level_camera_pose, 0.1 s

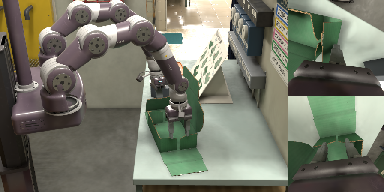R 116 827 1322, 3 100 0, -98 3 -22, 56. L 51 835 1617, 10 97 -22, -19 23 95, 0. Base. Camera 909, -1 44 90, 100 3 0
R529707580503600500402503478056 L513709654510597478481523595000 B500500500

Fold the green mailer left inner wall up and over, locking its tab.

R528710580501600500403501478058 L514706650506599486481515597000
